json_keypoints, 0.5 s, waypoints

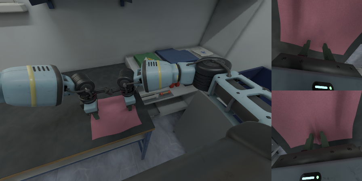R 517 -93 13, 0 -2 -100, 100 -1 0, 23. L 522 85 25, 0 2 -100, -100 0 0, 42. Base. Head -18 45. Camera 186 -25 486, 67 -22 -71, -31 -95 0
{"right": {"points": [516.9, -91.3, 133.4, 495.6, -93.0, 13.4, 538.6, -93.3, 13.4]}, "left": {"points": [521.4, 83.2, 144.7, 490.8, 85.0, 24.6, 553.1, 85.1, 24.8]}, "base": [0.0, 0.0, 0.000], "head": [-0.314, 0.788]}

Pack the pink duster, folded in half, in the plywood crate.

{"right": {"points": [516.8, -91.4, 129.9, 504.2, -93.2, 9.9, 529.9, -93.4, 9.9]}, "base": [-0.2, -0.1, 0.000]}
